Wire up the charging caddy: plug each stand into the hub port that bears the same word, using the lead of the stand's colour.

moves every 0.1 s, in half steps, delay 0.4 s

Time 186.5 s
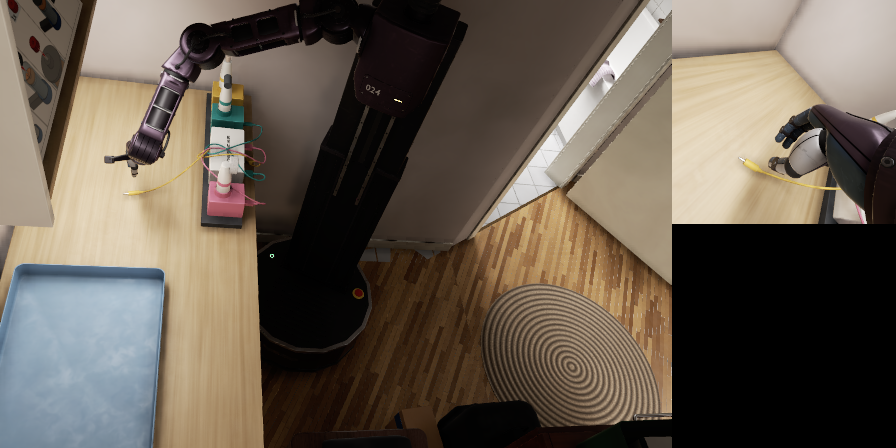C550 R440797503494600499470499596020t512523605i520556605m505556605r491534555l482533550e478708522

hold
hold
R501500503
hold
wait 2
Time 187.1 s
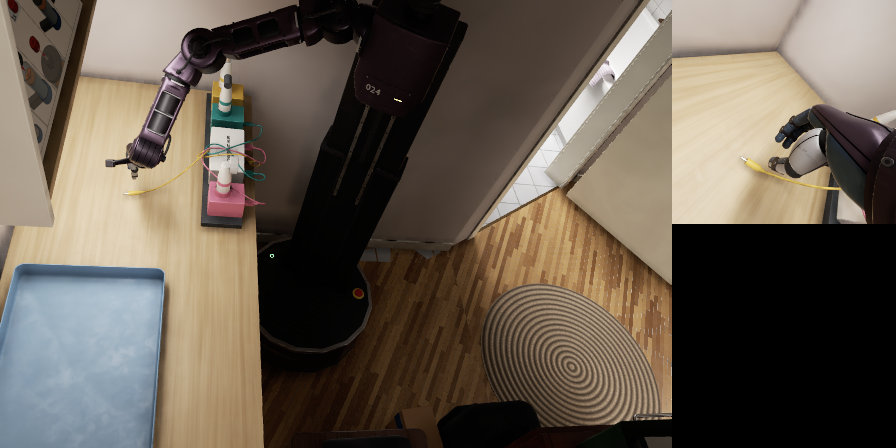C550 R440798502494600499470499595020t512523605i520556605m505556605r491534555l482533550e478709522

R503504499e500506500
R503520499e500520500
R502536501e500538500
R502546501e502548501
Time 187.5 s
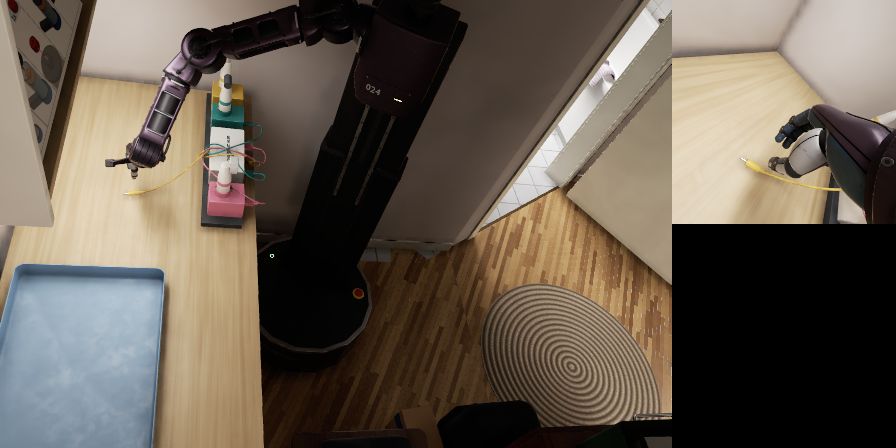C550 R440798503494600499470499595020t512523605i520556605m505556605r491534555l482533550e478709522

R502550501e503550499
R502546501e501546498
R503534499e499536504
R504516501
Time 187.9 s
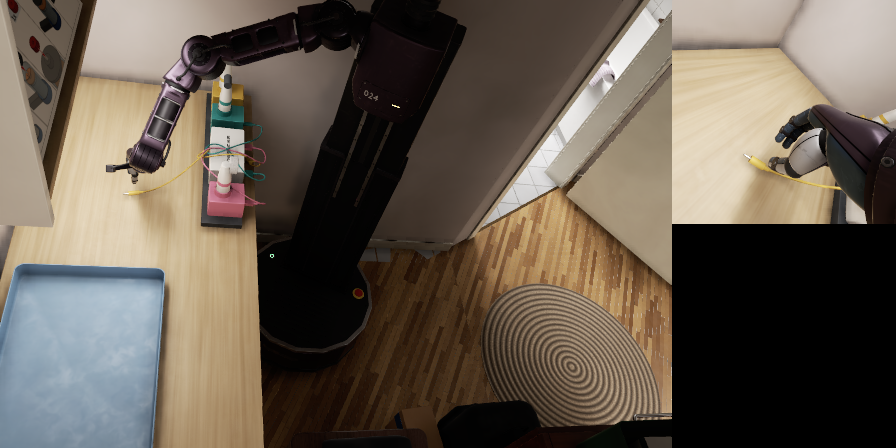C550 R440805503494600499470499595020t512523605i520556605m505556605r491534555l482533550e478716521

R504502501
hold
hold
R502500501
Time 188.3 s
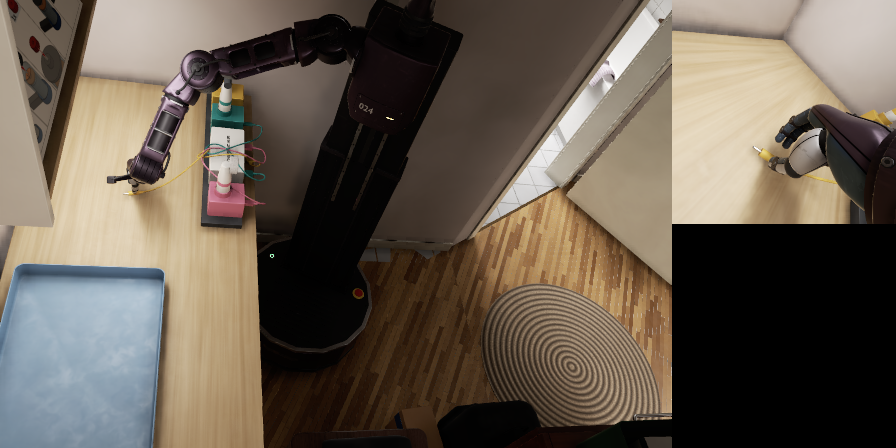C550 R440813503494600499470499595020t512523605i520556605m505556605r491534555l482533550e478724522

hold
R504508499500498500500
R507520498497494501500
R506526500497494501500
R504526499500494500500
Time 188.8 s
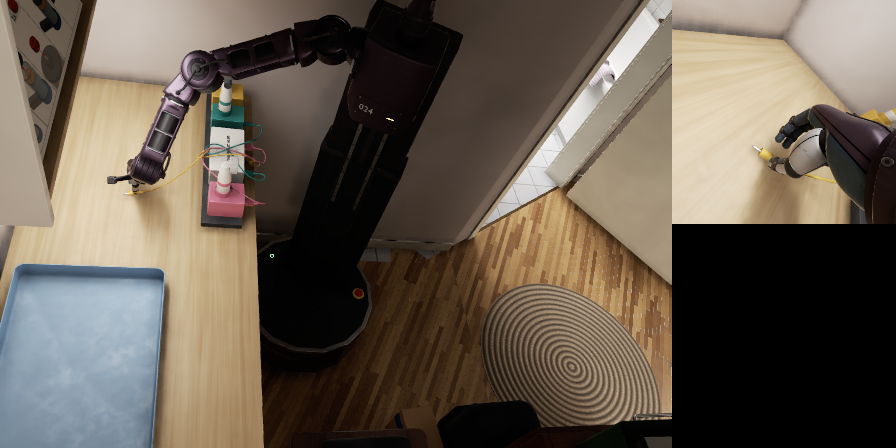C550 R440813503494600499470499595020t512523605i520556605m505556605r491534555l482533550e478724521

R504518501
R502506501500498500500
hold
Rt500503499i500499500m500498500
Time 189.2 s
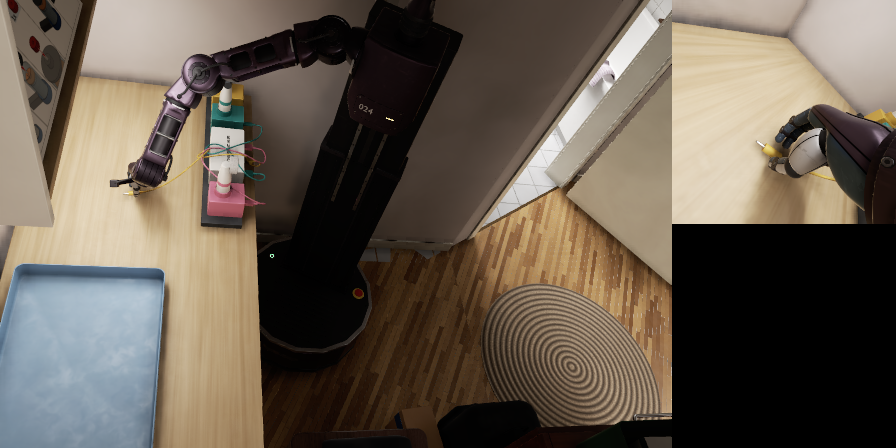C550 R441818503494600498466500594020t512523605i520556605m505556605r491534555l482533550e480727520

Rt500506500i500496500m500496500
R503500499t500505500
Rt500504500i500496500m500496500
Rt500505500i500496500m500496500
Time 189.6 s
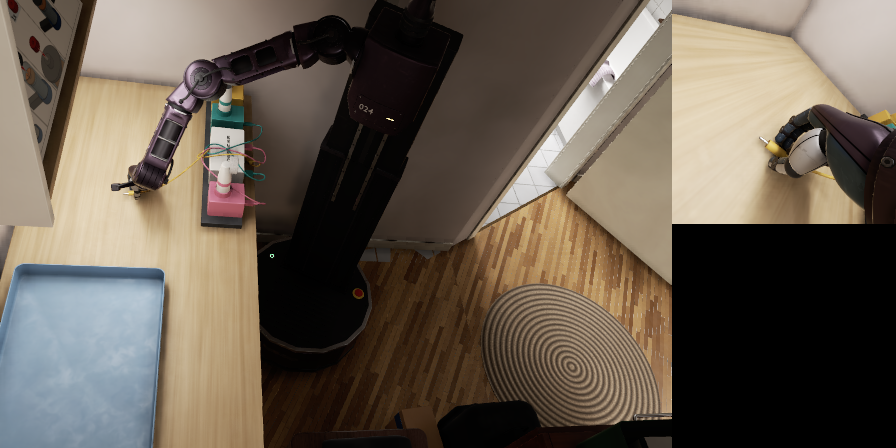C550 R441819503494600498465500594019t513524605i520555605m505555605r491534555l482533550e480728520

Rt500505500i500496500m500496500
Rt500502499i500499500m501500500
Rt501510496i499496498m500497498r500500499l500500499
Rt501517493i498493497m500494497r500500497l501500498
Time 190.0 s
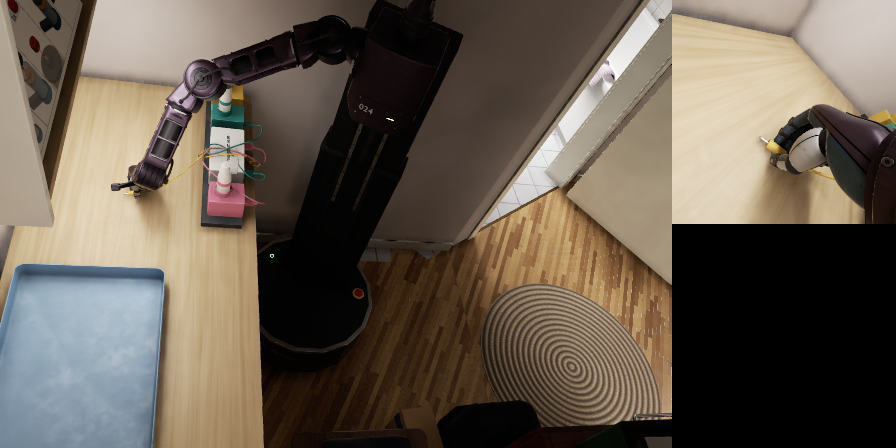C550 R441819503494600498465500594010t513528605i520551605m505551605r491534555l482533550e480728520

Rt502521491i498490496m499491496
Rt502519492l501500498
Rr500500498l501500498
Rr500500498
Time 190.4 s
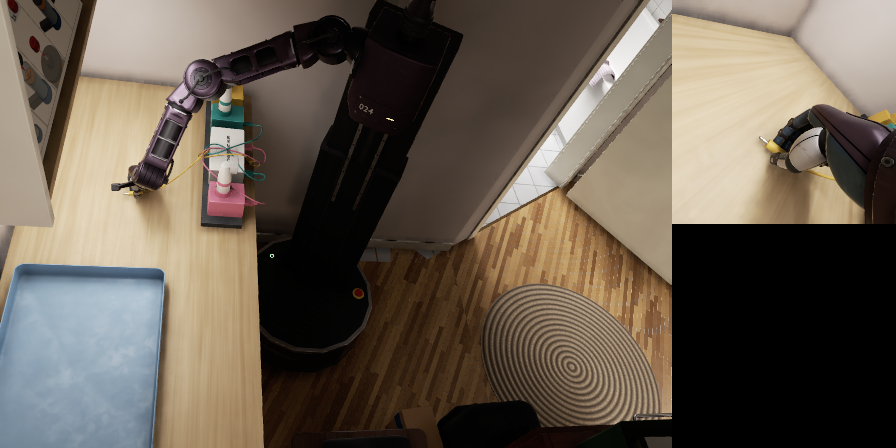C550 R441819503494600498465500594008t513530604i520550605m505550605r491534555l482533549e480728520

Rr500500498l500500498
hold
Rr500500498l500500498
hold
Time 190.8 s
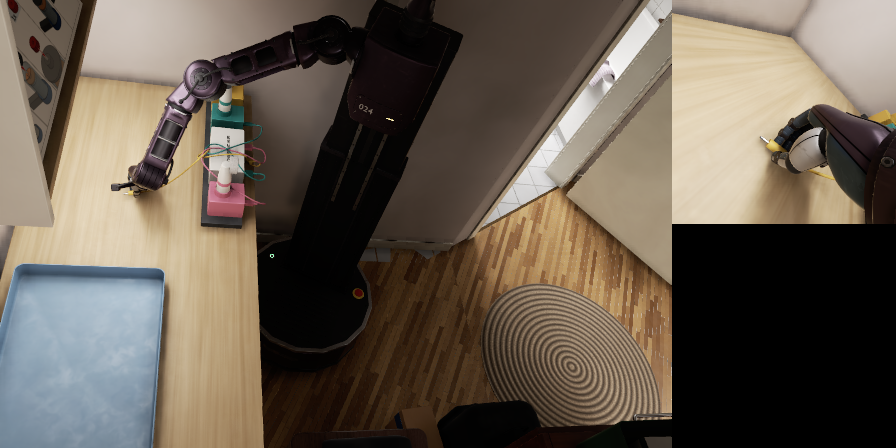C550 R441819503494600498465500594006t513531604i519550605m505550604r492534551l483533545e480728520

hold
R502496501r500501498l500501499
R502486501e500488500
R502470501e500472500
R504454499e499458504
R504446499e496452507
R502452501e497456503
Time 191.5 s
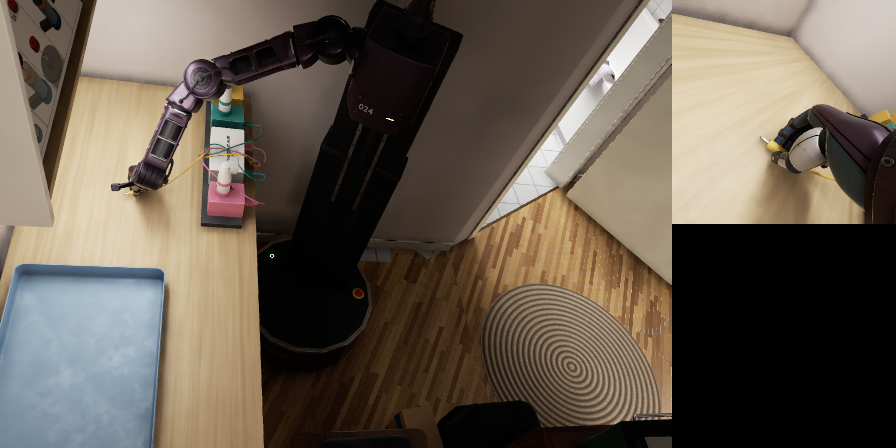C550 R441818503494600498465500594006t513531604i519550605m505550605r492535548l482534543e480726520

R501464503e501464498
R502468501e503468497
R502474501e508474494
Re508488494
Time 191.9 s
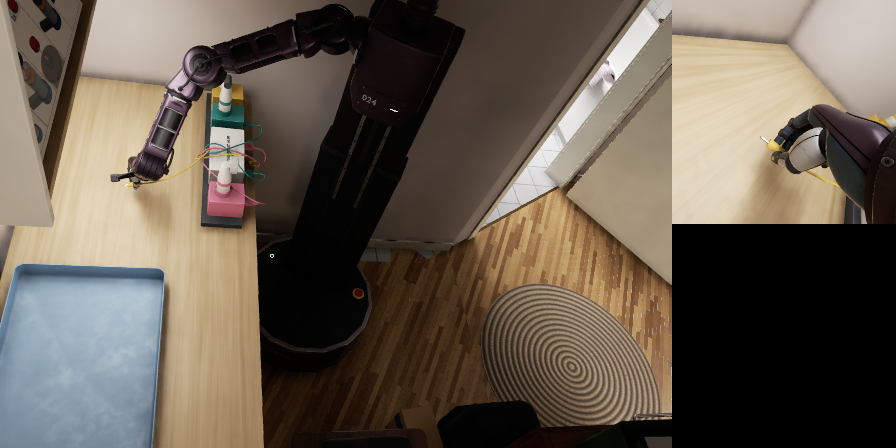C550 R441807503494600498465500594006t513531604i519550605m505550605r492535548l482534543e479717521

hold
hold
hold
hold
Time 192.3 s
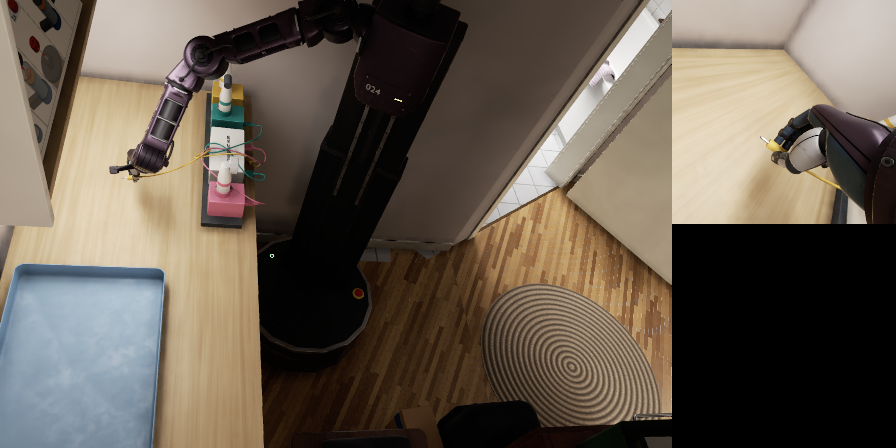C550 R441803503494600498465500594006t513531604i519550605m505550605r492535548l482534543e480711520

R513486524492506493500
R523474550482512483500
R530466574476516477500
R536460584471520473500
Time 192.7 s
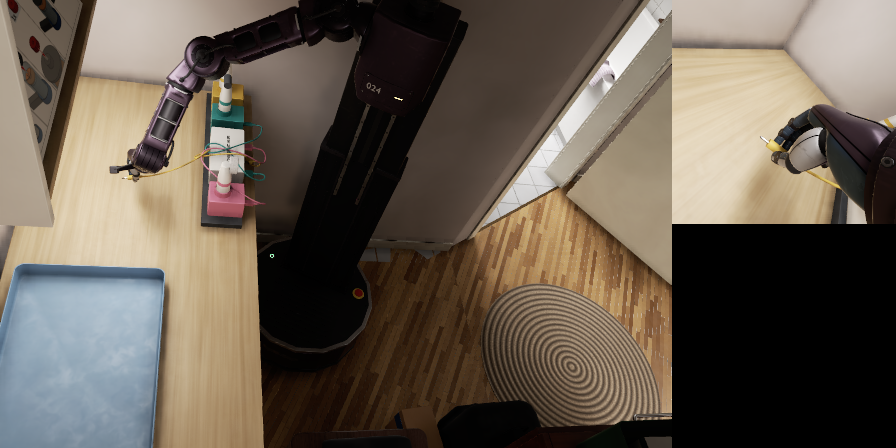C550 R441803503495600497466501594006t513531604i519550605m505550605r492535548l482534543e480712520

R542458588467524472500
R547458586465526473500
R550460581464528477500
R556462576464530481500
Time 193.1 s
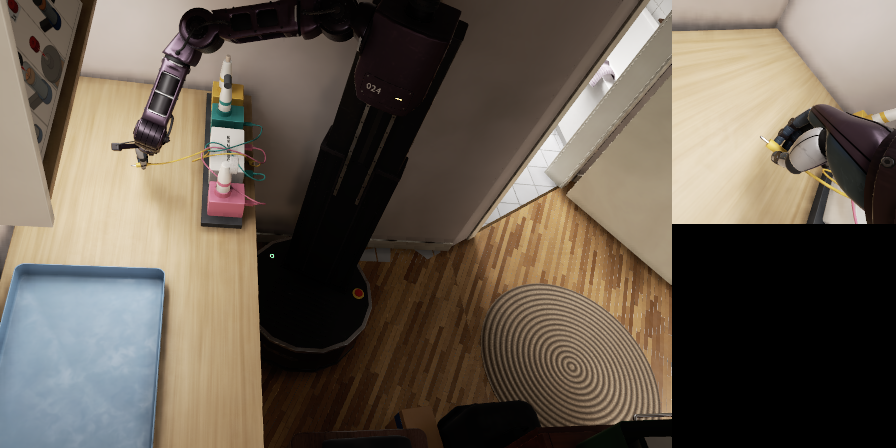C550 R447797516508598482477519595006t513531604i519550605m505550605r492535548l482534543e474699538

R565464569463532485500
R574466561465532490500t501517493m500490495r500501499l500501500
R586466546472536497500
R591468529479536499500
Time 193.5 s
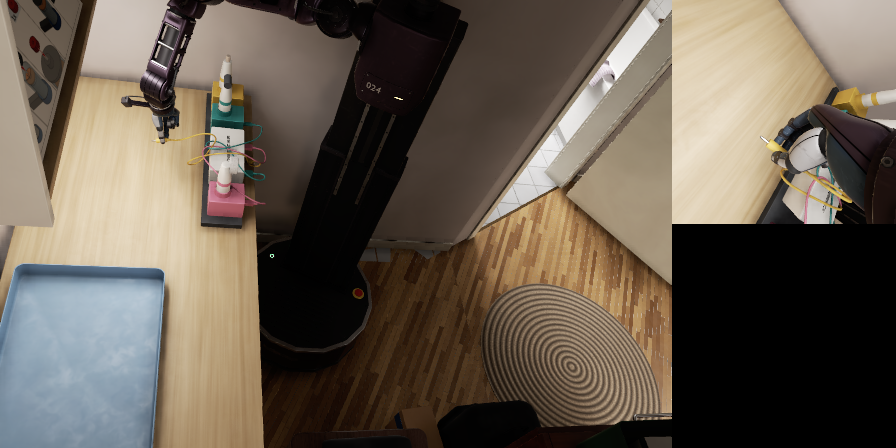C550 R457789533517588455502546589006t513531604i519550605m505550605r492535548l482534543e474682556

R588476515487530500500
R578484506493522502500
R574488500495518502500
R571494503497510503500
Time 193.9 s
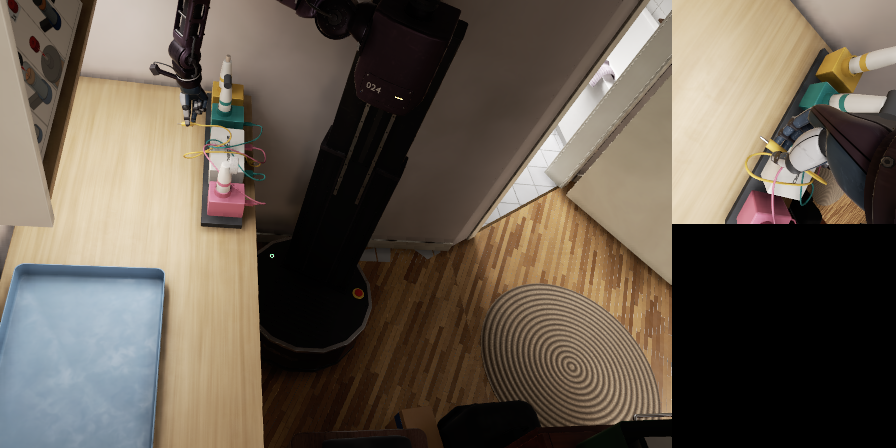C550 R476781543503574433526564572006t513531604i520550605m506550604r492536547l482535543e477669564

R571502508499502504500
R573508515500498506500
R579518527503490510500
R584526539504482514500
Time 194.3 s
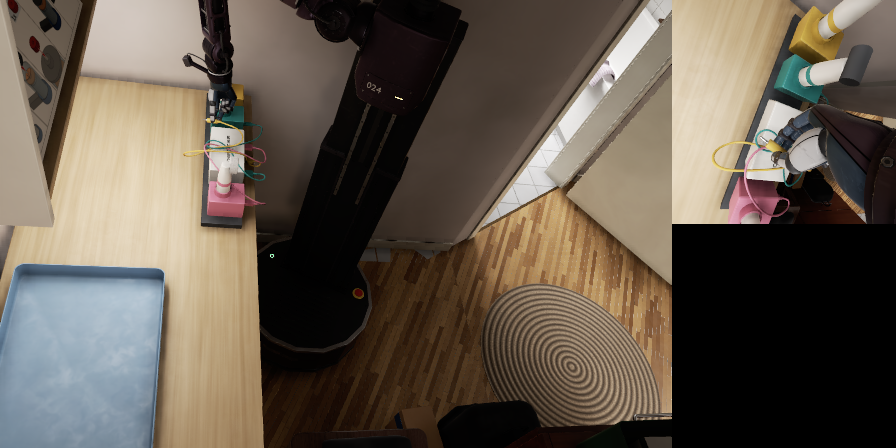C550 R489779545495572431532567567006t513531604i520550605m506550604r492536547l482535543e476666560

R580530551503478516500
R569532558501478515500
R554532563499482515500
R541528560500488513500
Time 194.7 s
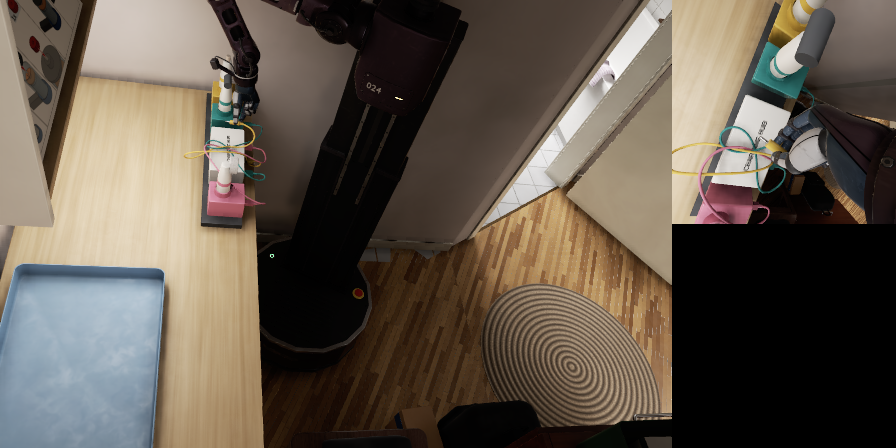C550 R505783551494573431523568570006t513531604i520550605m506550604r492536547l482535543e475676559

R527520550501492511500
R515514535502496507500
R507508517503498503500
R504502508
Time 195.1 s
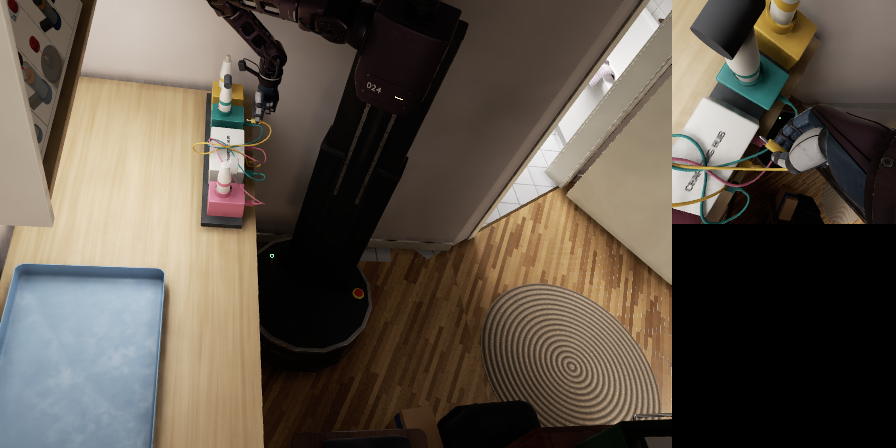C550 R517790564496572430506570572006t513531604i520550605m506550604r492536547l482535543e479692564

R502500501
hold
hold
hold
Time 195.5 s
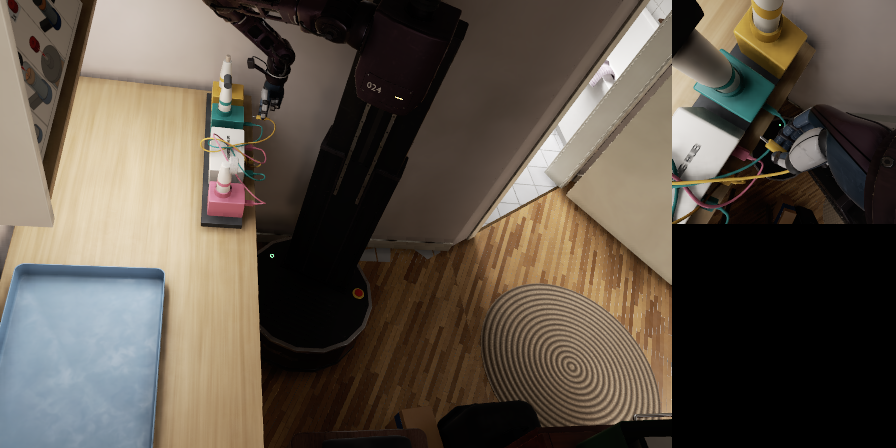C550 R519792570495572431502569572006t513531604i520550605m506550604r492536547l482535543e481697567

Rt502517493
hold
hold
hold
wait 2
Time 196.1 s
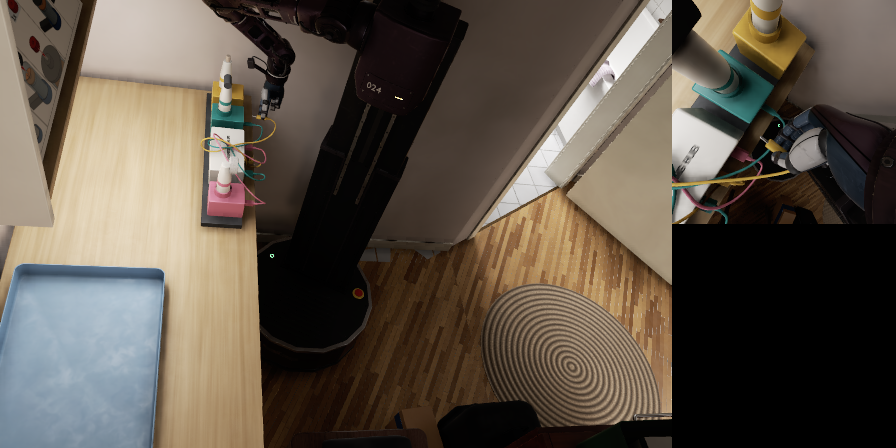C550 R519792570495572431502569572006t513531604i520550605m506550604r492536547l482535543e481697567

R501500496
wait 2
R506506525508498503500
R508516556518494504500
R509522573528492505500
R509526579534494505500
R506528580539494505500
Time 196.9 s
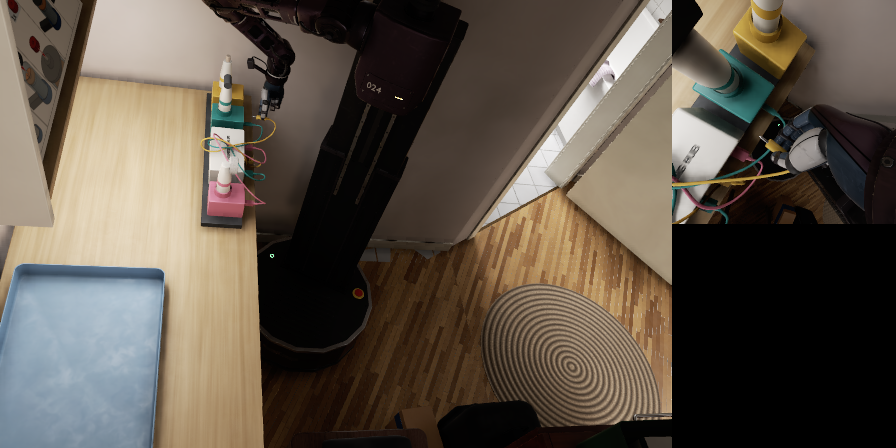C550 R519793572495574433501568574006t513531604i520550605m506550604r492536547l482535543e481697567

R501530577541494504500
R494536568541496504500
R487540557537498502500
R483536537525498500500
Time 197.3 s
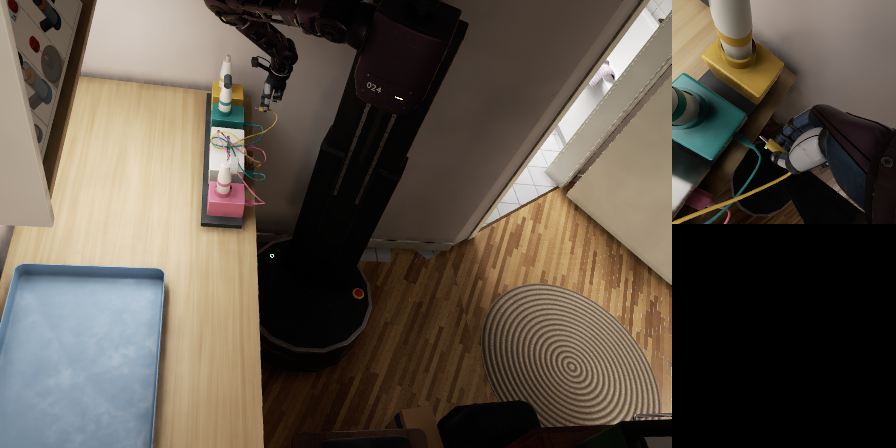C550 R520799589495587451494549587006t513531604i520550605m506550604r492536547l482535543e485703569

R483526519513498498500
R487516506507500498500
R494506500
R498502499502500501500
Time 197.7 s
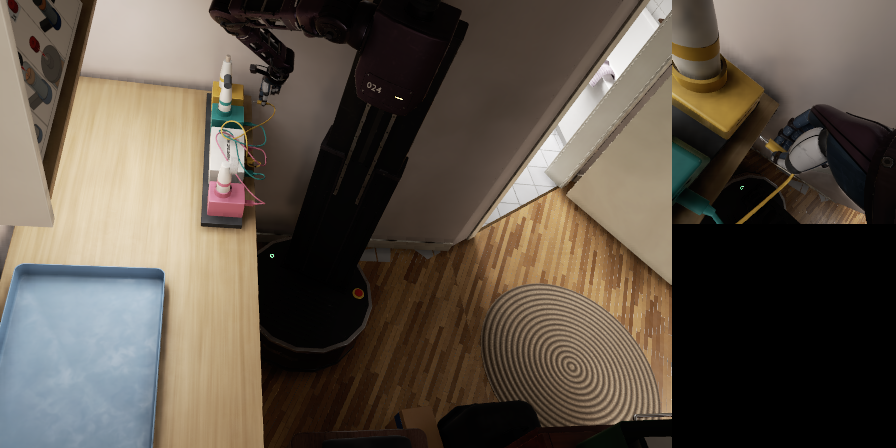C550 R518807603495596473491527596006t513531604i520550605m506549604r492536547l482535543e487710569

hold
hold
hold
hold
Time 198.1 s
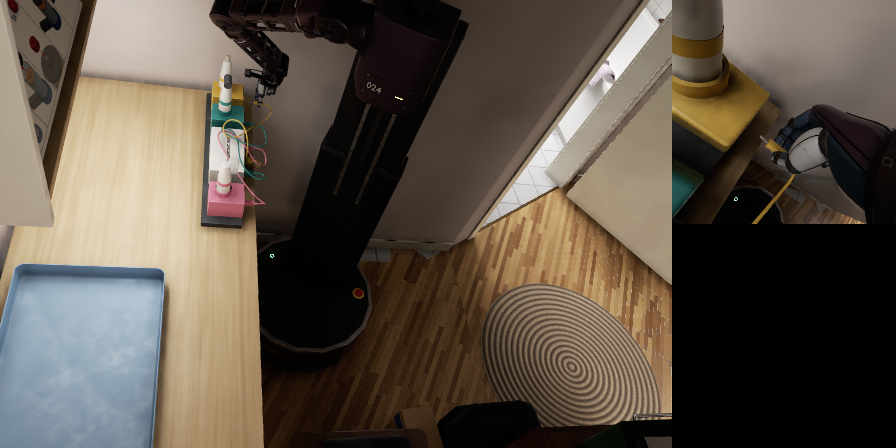C550 R516809604495597476491524597006t513531604i520550605m506549604r492536547l482535543e488711568

R495498496502498501500
R491498497500496500500
R486498497500496500500
R486498497500496500500
R489500496
R491500497
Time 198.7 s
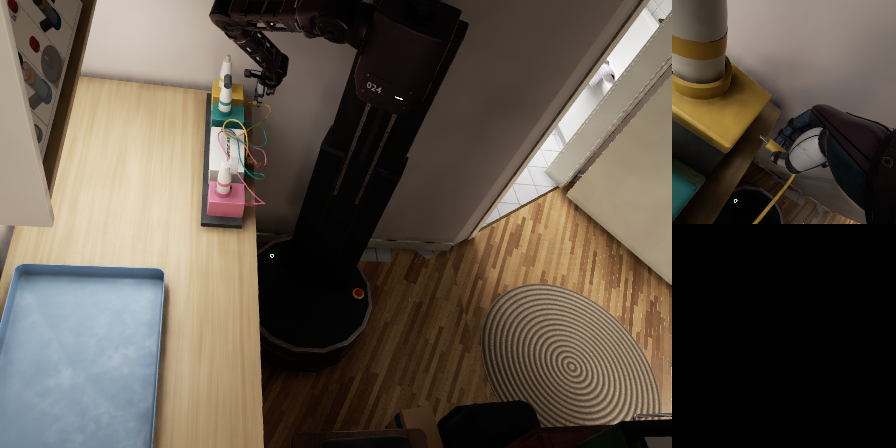C550 R515809604496597476490524597006t513531604i520550605m506549604r492536547l482535543e487710568

R492498497
hold
R498500495
R498500495
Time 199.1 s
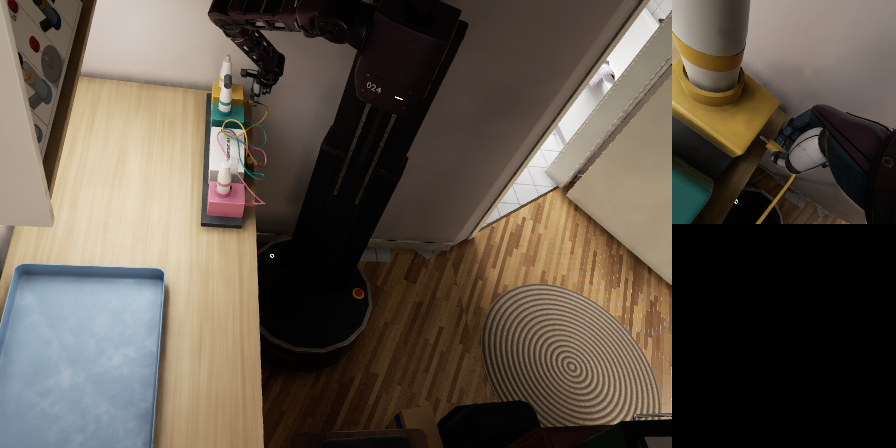C550 R512809604496597476488524596006t513531604i520550605m506549604r492536547l482535543e487709568

R497498497
R499496497
R500496500
R499498502
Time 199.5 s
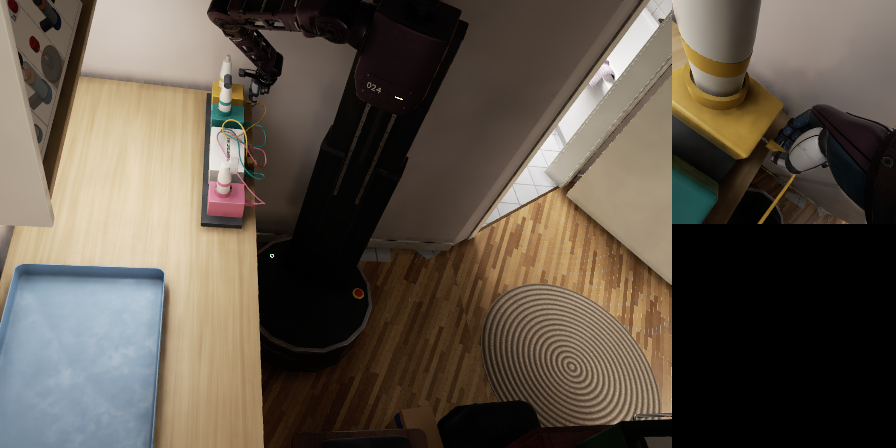C550 R511809603496597476488524596006t513531604i520550605m506549604r492536547l482535543e486709567

R500502500
hold
R499502496
hold
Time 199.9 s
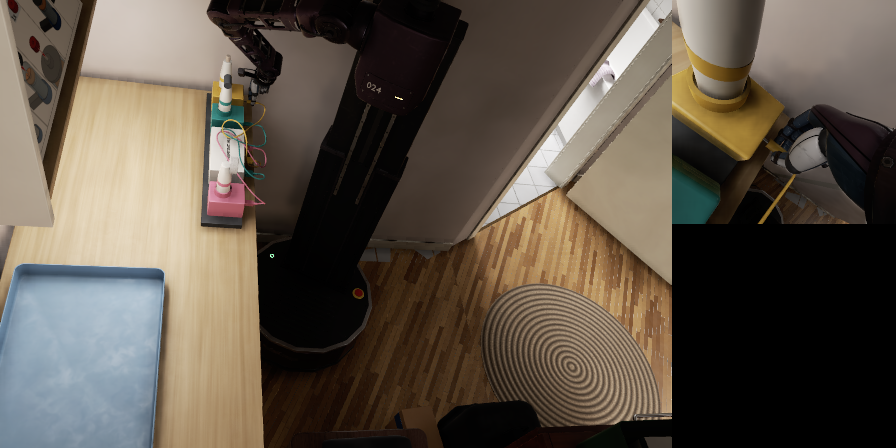C550 R510809604496597476488524596006t513531604i520550605m506549604r492536547l482535543e486708567

R499500496
R497498497
hold
R497498497
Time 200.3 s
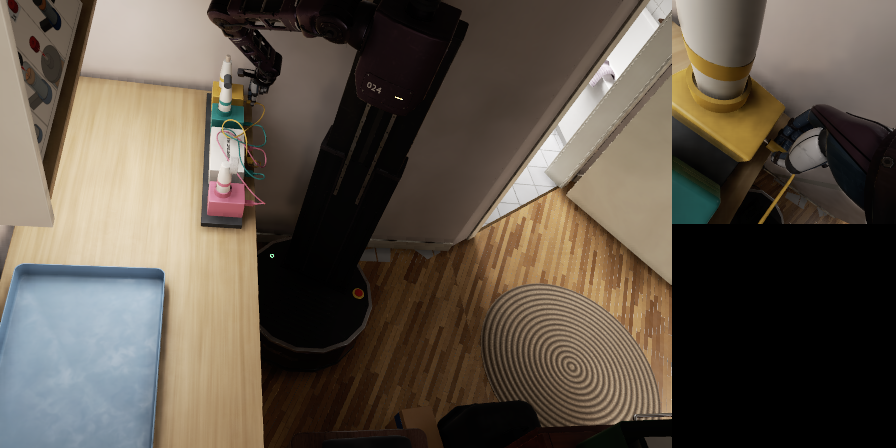C550 R510809604496597476488524596006t513530604i519550605m506549604r492536547l482535543e486709567

R497498497
R497498497
hold
R497500497
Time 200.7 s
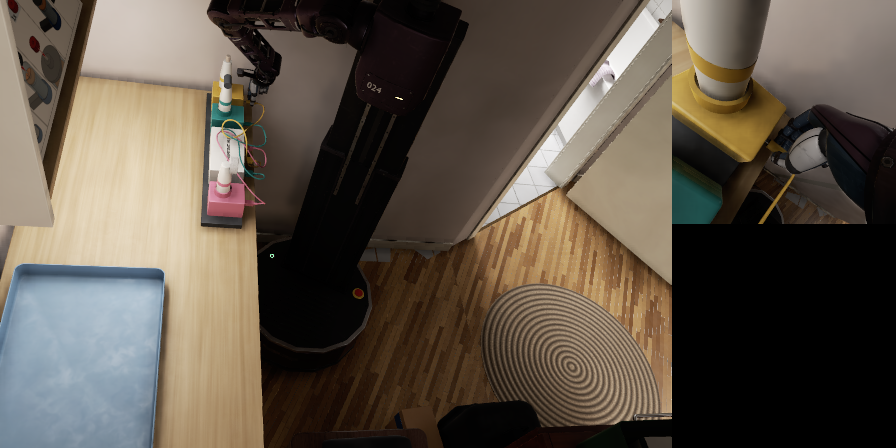C550 R510809604496597476488524596006t513531604i519550605m506549604r492536547l482535543e486708567

hold
hold
R495500496t503520492m498489494
Rt503522491i499489496m498488494
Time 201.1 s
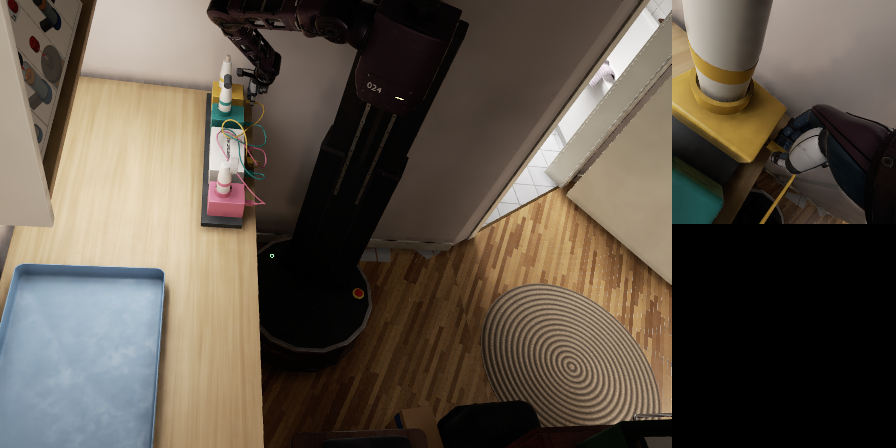C550 R510809604496597476488524596006t513531604i519550605m506549604r492536547l482535543e486708567

R493500496
R491500495t504522490m500490495
R491500495i498490496
R491500495
R491500495
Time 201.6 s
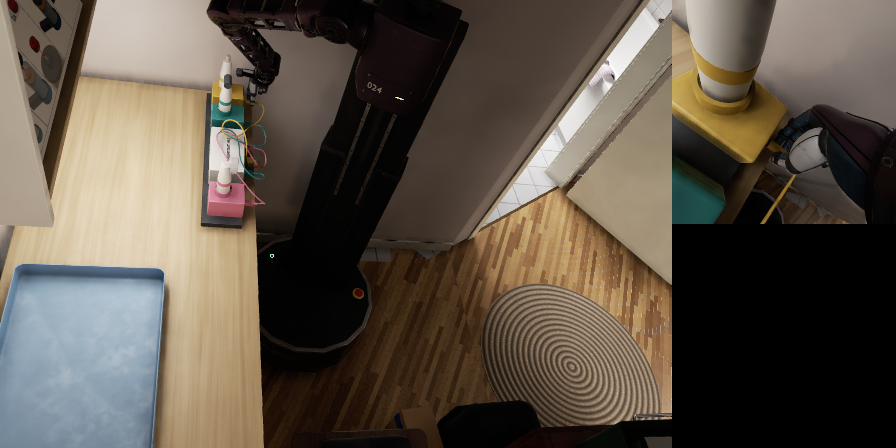C550 R509809603496597476488524596006t512530604i520549605m504549604r492536547l482535543e486708567

hold
R491500497
R489500496
R487500495
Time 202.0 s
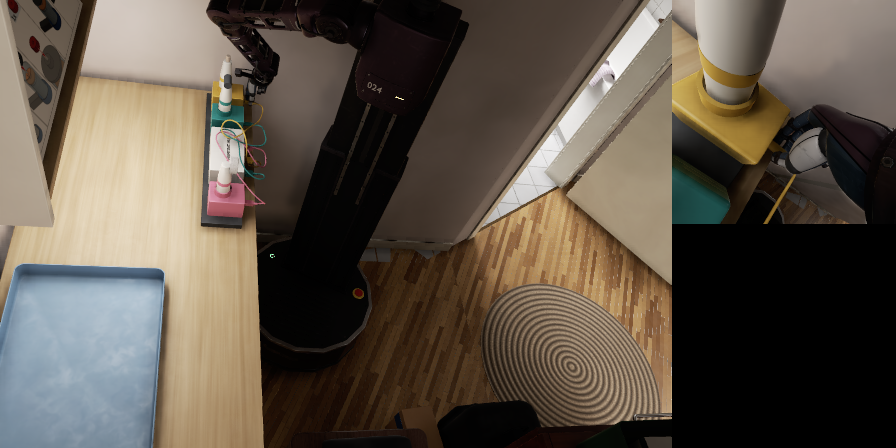C550 R508809603497597476488524596006t512531604i520550605m504549604r492536547l482535543e485708567

R487500495
R487500494
R487500494
Ri498488495
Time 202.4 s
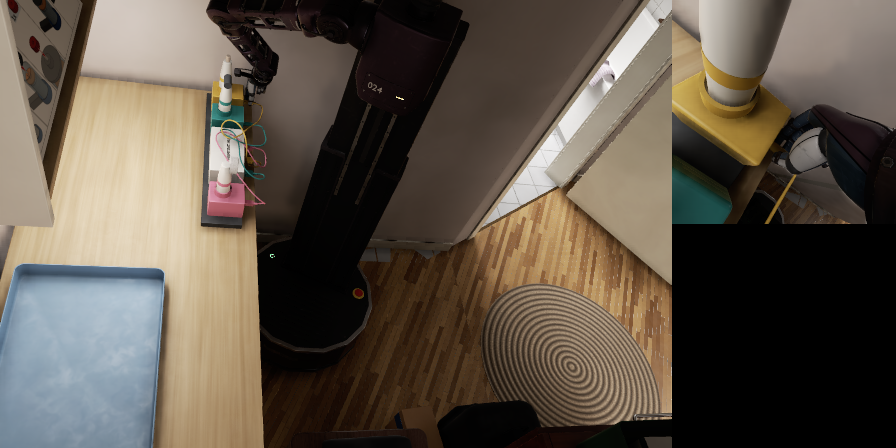C550 R508809603497597476489524596006t511531604i520550605m503549604r492536547l482535543e485707567

R485500495
hold
R484500497
R485502495
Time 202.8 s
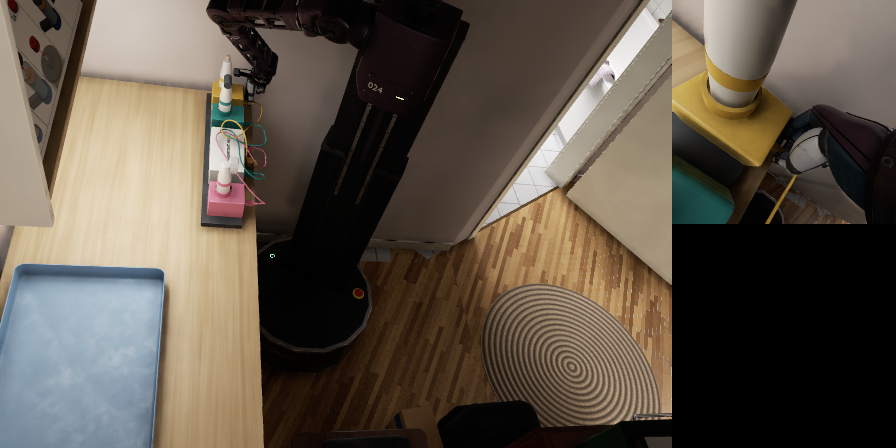C550 R508809603497597476489524596006t511531604i520550605m503549604r492536547l482535543e485707567

hold
R484500492
Rt507522491
R483500494
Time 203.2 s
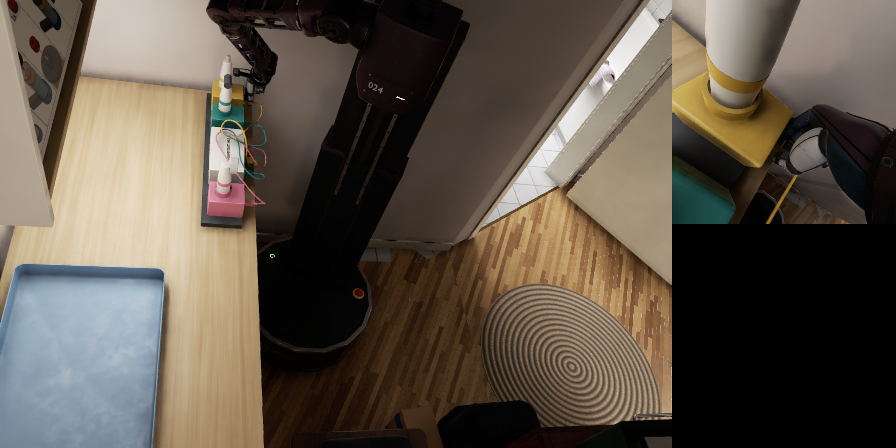C550 R507809603497597476489524596006t510531604i519550605m503549604r492536547l482535543e485707567

R481498493
R482500496
hold
hold
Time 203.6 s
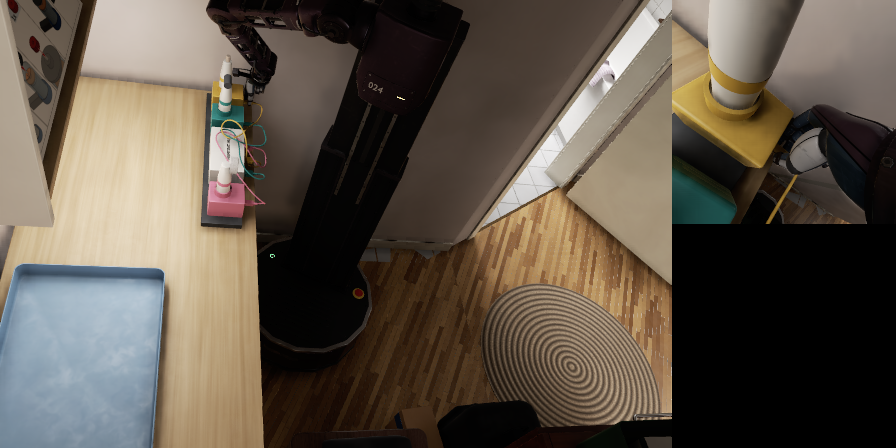C550 R507809603497597476489524597006t510531604i519550605m503549604r492536547l482535543e485707566

R489500494
hold
hold
hold
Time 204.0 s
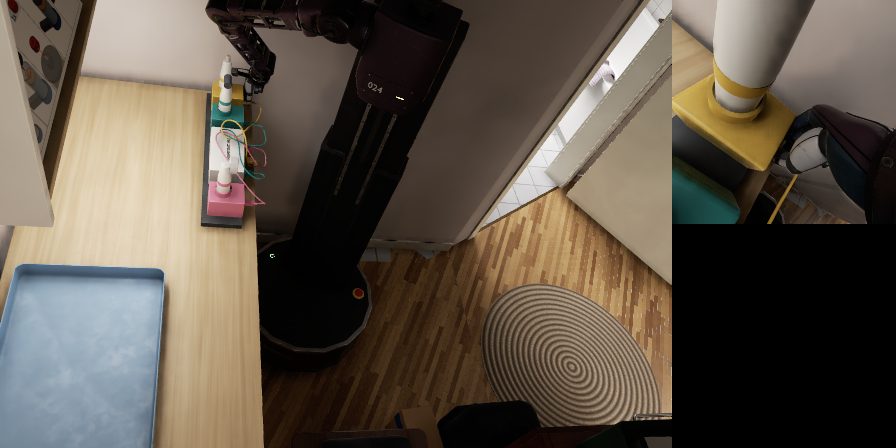C550 R506809603497597476489524596006t511531604i519550605m503550604r492536547l482535543e485707566

R493500496t508520491
R499500497t506515495i499491497m501493497
Rt502505498i500497499m500497499
Rt499499500i500501500m500501500
Rt499497500i500503500m499503500
Rt500497500i500504500m499504500
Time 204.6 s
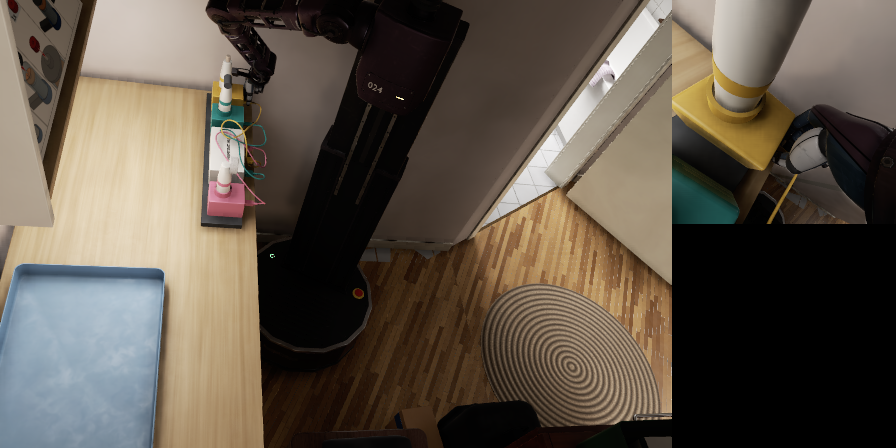C550 R507809603497597476488524596006t512531604i520550605m504549604r492536547l482535543e485707567

R501498496i500503500
Rm500500499
Ri500502500m500499500
hold
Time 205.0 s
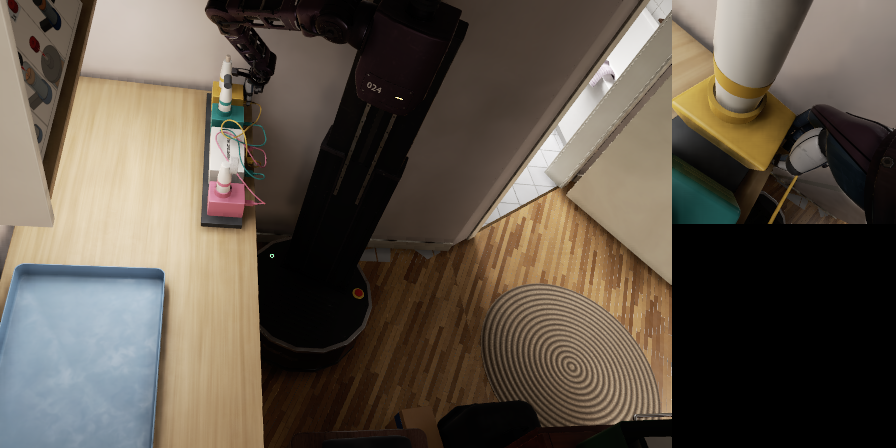C550 R506809603496597476488524596012t510528604i519552605m503553604r492536547l482535543e485707567

hold
R503496499
R516482501
R533464503t500492500i500506500m500506500r500500501l500500501
R546446503t501482500i500516500m501517500r500499503
R552436501i500514500l500498504
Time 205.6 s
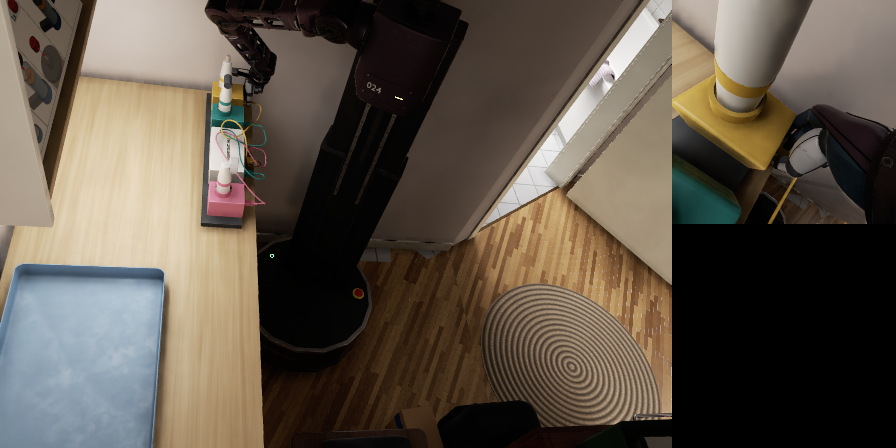C550 R506809603496597476488524596015t511527604i519555605m503553605r492536547l482535543e485707567

R552432490497500501500t502489500m502511500r500499505l500499503
R547432480l501498503
R539436473496500501500l501499502
R531442472496500501500r500500502l501499502
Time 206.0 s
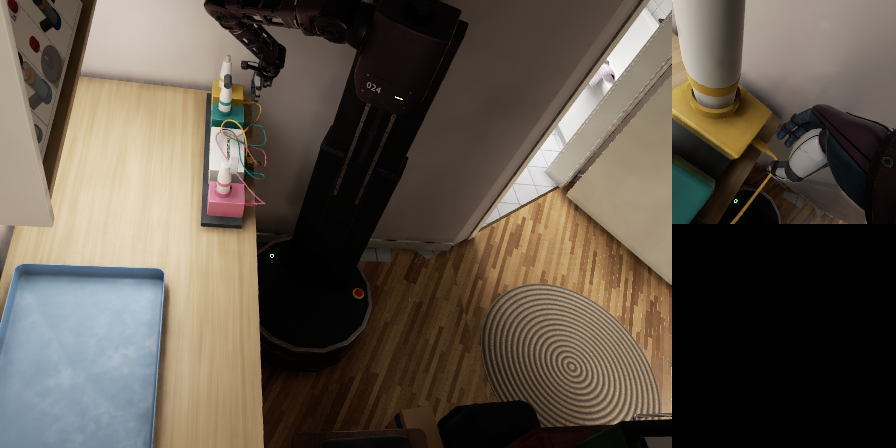C550 R515799604496597476488523596042t511513604i519568605m503566605r492535549l482534545e484703568

R521456476496500501500
R515470480r500500502l500500501
R509482486
R504490493498500499500
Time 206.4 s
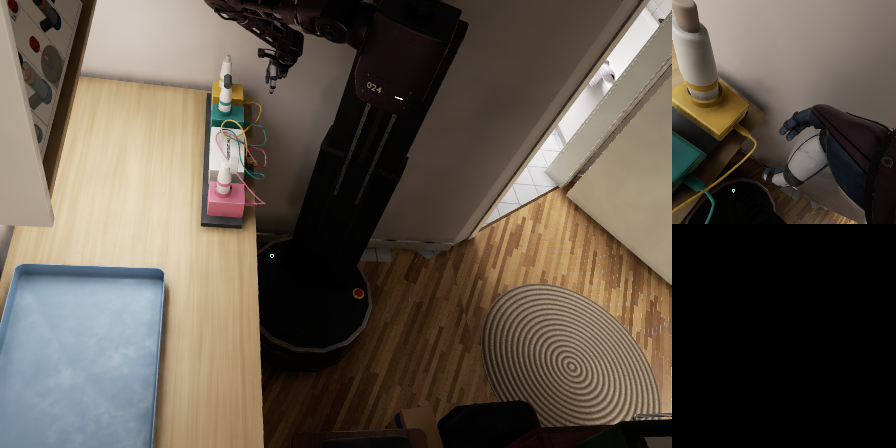C550 R524784599495596474488526596050t513508604i519570605m505570605r492534554l482532548e482698568

Rl500501501
hold
Rr500499500
hold
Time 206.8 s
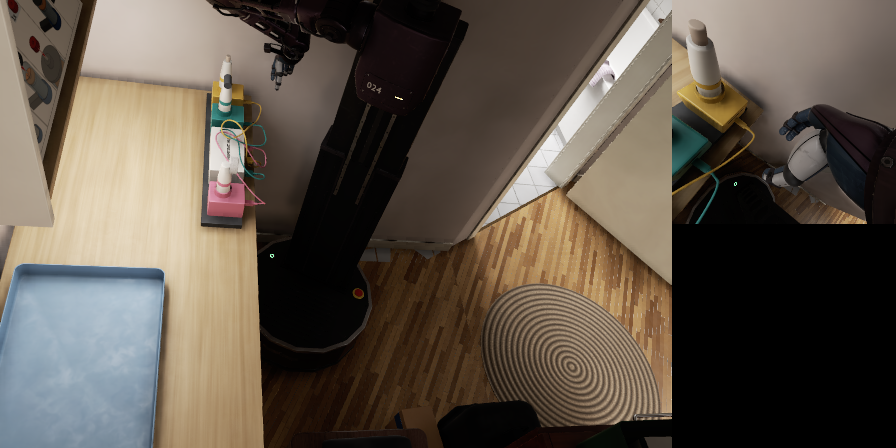C550 R525780597495596472488527595050t513508604i519570605m505570605r492534555l482532549e481696568

hold
hold
hold
hold
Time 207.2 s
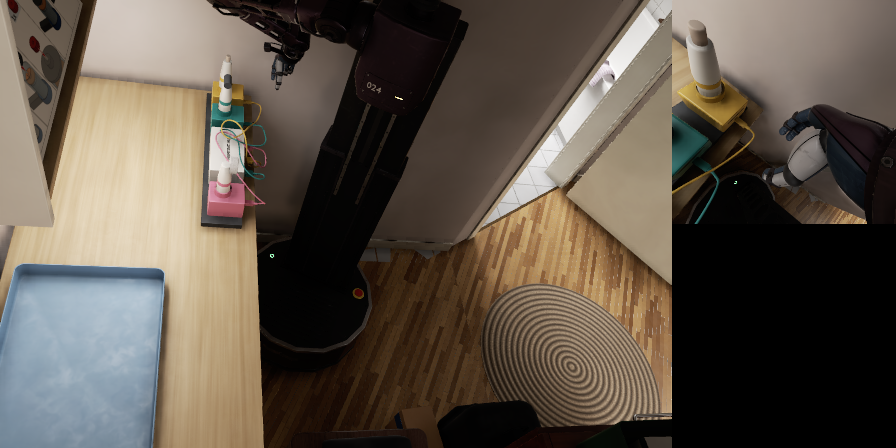C550 R525780597496596472488528595050t513508604i519570605m505570605r492534555l482533550e481696568

hold
hold
hold
hold
